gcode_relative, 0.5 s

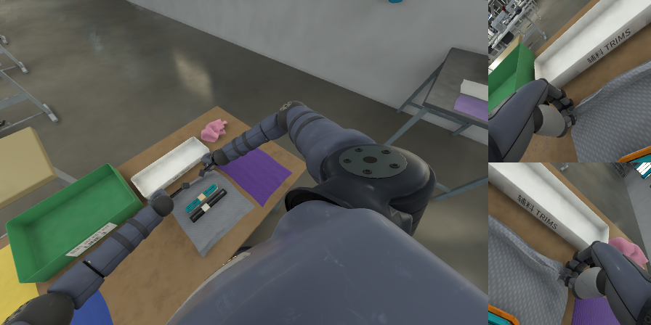R 563 -198 21, 1 0 -100, 99 14 1, 0, tips 15 48 121, 21 58 125, 4 55 123, -12 53 121, -27 55 109. L 533 48 20, 2 0 -100, -99 -14 -2, 0, tips 16 -45 122, 21 -59 125, 4 -55 124, -13 -52 122, -27 -55 109. Base. Head -40 56. Camera 105 -46 750, 43 -36 -83, -64 -77 0

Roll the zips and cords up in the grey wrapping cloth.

T1 G91 G1 X0.1 Y-0.1 Z-6.5 A0.1 B-0.7 C0.0 S0.0
T2 G91 G1 X0.2 Y-0.1 Z-5.2
